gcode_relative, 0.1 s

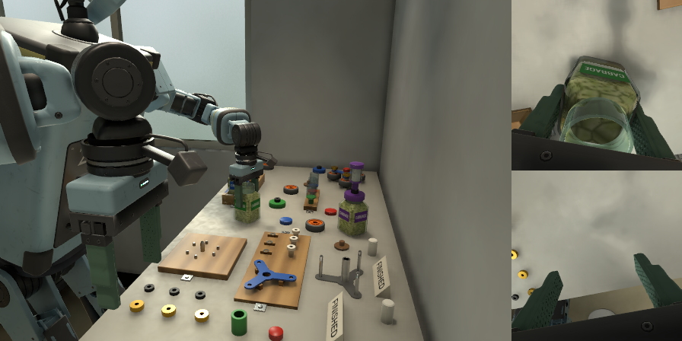R 388 -392 266, -1 1 -100, 0 -100 -1, 80. L 329 356 68, 0 0 -100, -41 -91 0, 66. Base. Camera 605 -724 494, -22 93 -28, 97 22 0

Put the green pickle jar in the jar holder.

T2 G91 G1 X-0.3 Y0.4 Z15.5 A0.0 B0.0 C0.0 S59.1
